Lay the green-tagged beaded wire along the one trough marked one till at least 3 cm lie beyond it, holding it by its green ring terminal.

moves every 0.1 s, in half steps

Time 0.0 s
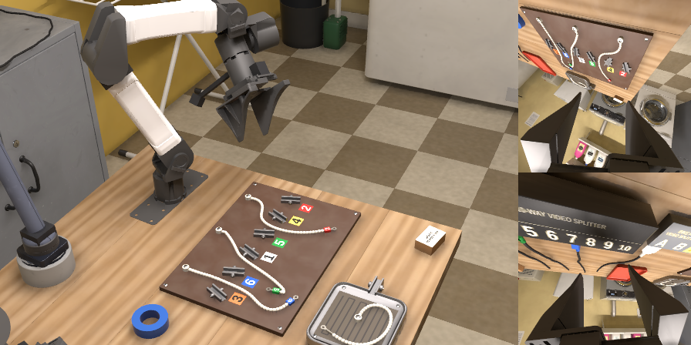C536 R418702388558579480510517598075 L489691551540573445562523575075

L500500500500500500460
L500502494501500504460
L501504480503500507466
L503510458507498517500
L504516434510496526500
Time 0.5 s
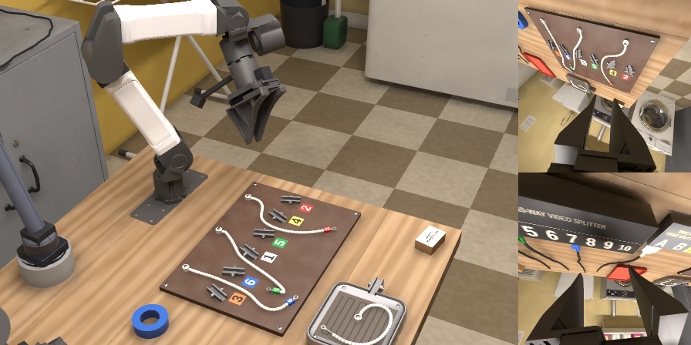C536 R418702388558579480510517598075 L489691546535576446560526576028

L510520410516492535500
L518518392521488537500
L521520380529484536500
L524520376534482527500
L522526375537478518500
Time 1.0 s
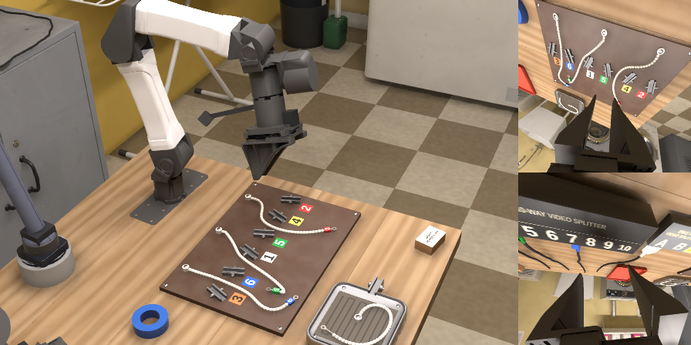C536 R418702388558579480510517598075 L493697520517592466543524587028

L518530372538474509500
L515530374540470497500
L516530373539466485500
L517534379531464469500
L514538389522464453500
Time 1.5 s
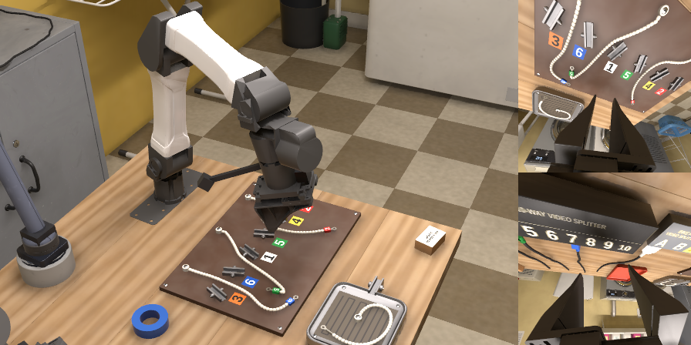C536 R418702388558579480510517598075 L497705491532595499517496598028

L512540405510466444500
L511542420500472440500
L510532438488480447500
L506522455482486454500
L503512469482492466500
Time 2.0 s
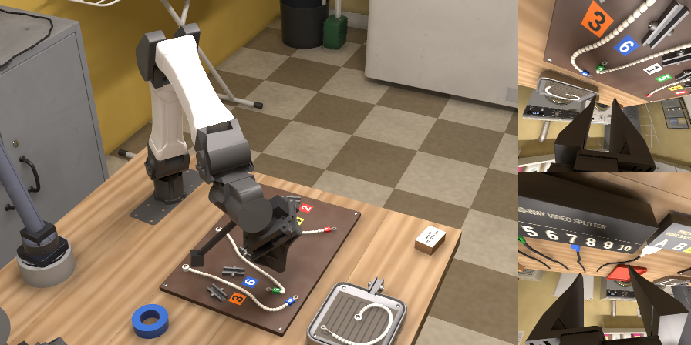C536 R418702388558579480510517598075 L499711476567574504496498600028

L502506482486494475500
L500496489
L502490493493498492500
hold
hold
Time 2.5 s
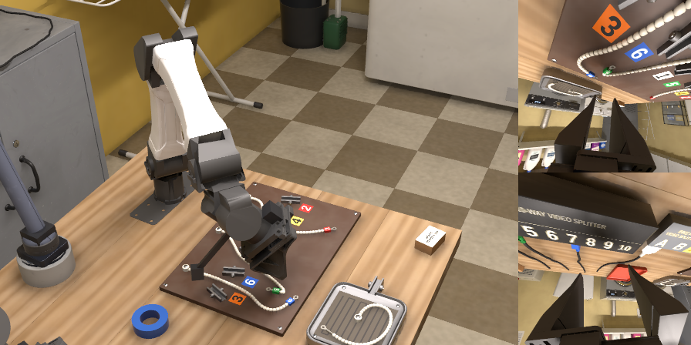C536 R418702388558579480510517598075 L499713474572570503494502600028

L499494498
L496504495496500501500
L491514493496500506500
L486528493497500508500
L486540493497500508500
L487550494498500507500
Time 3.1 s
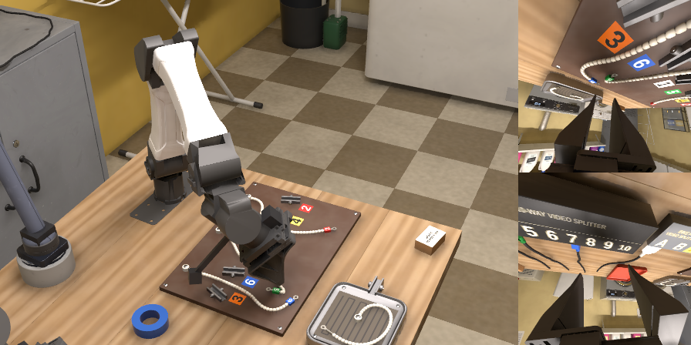C536 R418702388558579480510517598075 L498716473569572501494505600028

L490552497498500507500
L494546500
L494536502498498505500
L496528500
L497522499
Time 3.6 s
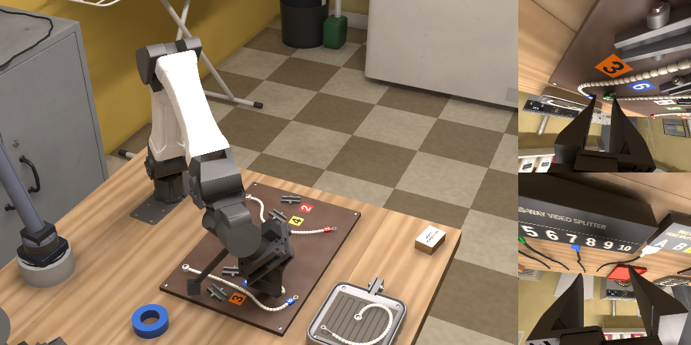C536 R418702388558579480510517598075 L497723472568574500493506600028

L498518501501500504500
hold
hold
L499512503
L499512503501500502472
hold
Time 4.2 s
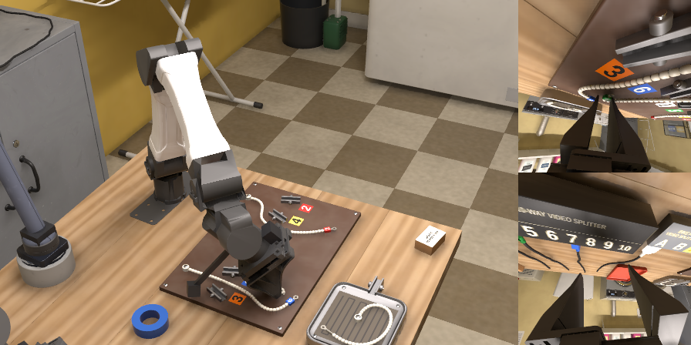C536 R418702388558579480510517598075 L497723472567574500493506600011

hold
hold
L499506503
L500486500499500498500
L501460497497500497500
L505434502495498493500
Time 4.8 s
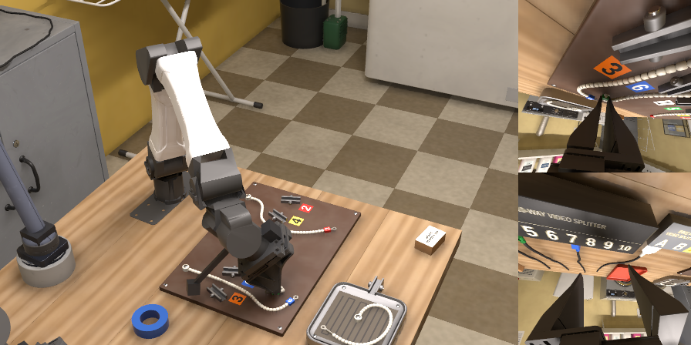C536 R418702388558579480510517598075 L497721473567574500494506600010

L507414508494498491500
L510406515496496489500
L512412519497496488500
L520434522500496489500
L527460519499496492500
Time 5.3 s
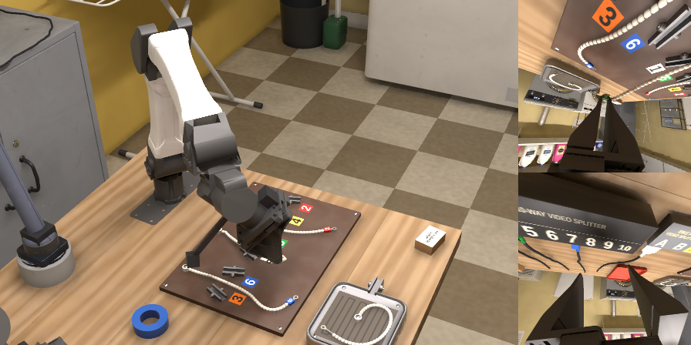C536 R418702388558579480510517598075 L499707477571570502492506599010

L528488511499496498500
L522506500500498500500
L512508493
hold
hold
hold
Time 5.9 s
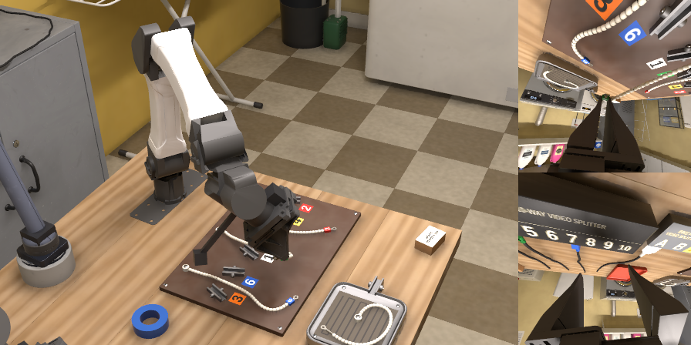C536 R418702388558579480510517598075 L501707478571570503491505599010

L506512493501500502500
L506524493501502502500
L504530490499502503500
L504534488
L505536491499502503500
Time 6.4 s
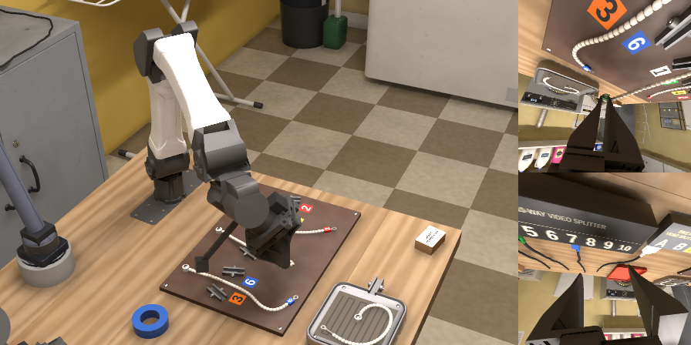C536 R418702388558579480510517598075 L502712477571571503491505599010

L506538493501502502500
L504538494
L502540495501502502500
L502540495500502504500
L499540492500504504500
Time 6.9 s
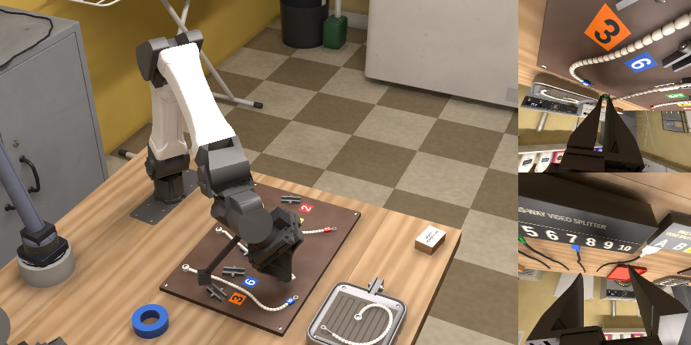C536 R418702388558579480510517598075 L502719476569572502493505600010

L498538494500504504500
L497536499500504504500
L497528499
L498524501
hold
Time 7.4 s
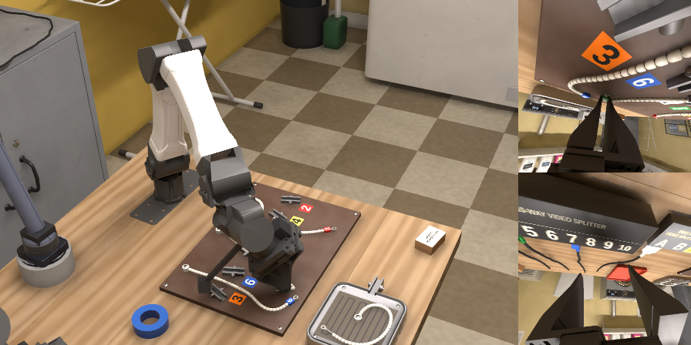C536 R418702388558579480510517598075 L502723475569573500494506600010

hold
L499514503501500504510
hold
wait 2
L498508501501500502500
L499486496498500501500
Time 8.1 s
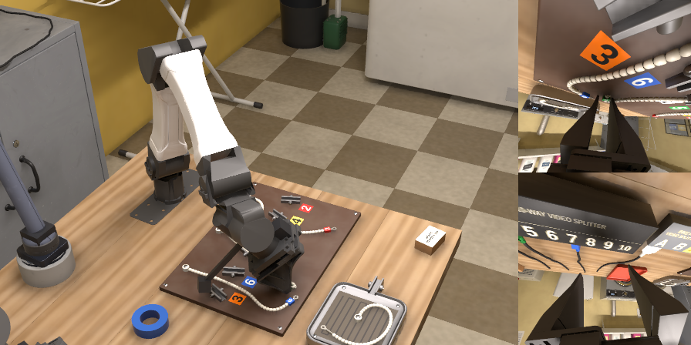C536 R418702388558579480510517598075 L502723475569573500494505600020

L500460494495500498500
L498428494494500496500
L497402497493500494500
L491386504493500492500
L484388515
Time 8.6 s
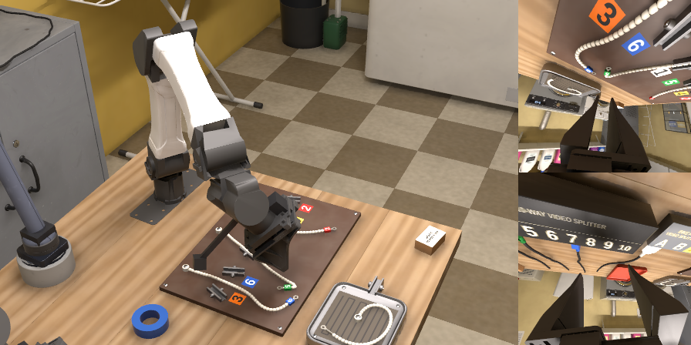C536 R418702388558579480510517598075 L500708476570572499495507600020

L480400525495498493500
L478416530498498494500
L482436526
L488452520
L496468510
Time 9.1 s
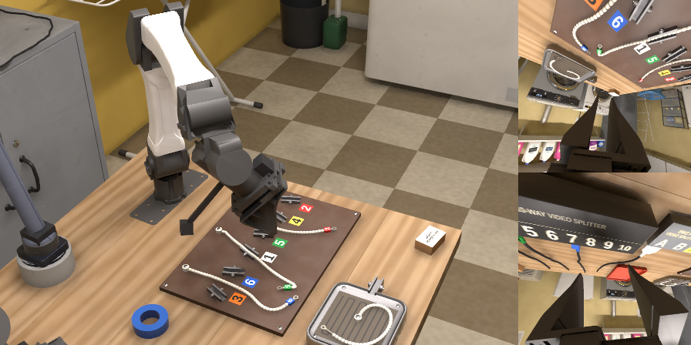C536 R418702388558579480510517598075 L496695482571571499495506600020

hold
hold
hold
hold
hold
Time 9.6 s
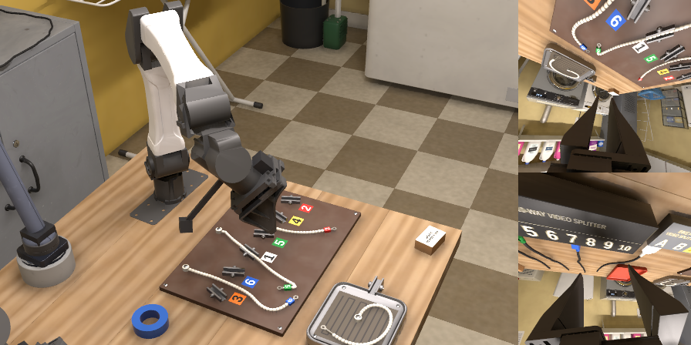C536 R418702388558579480510517598075 L496694482571571499495506600020

hold
hold
hold
hold
hold
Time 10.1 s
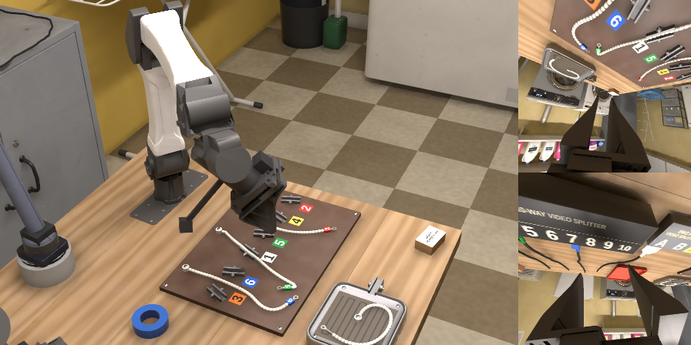C536 R418702388558579480510517598075 L496694482571571499495506600020

done
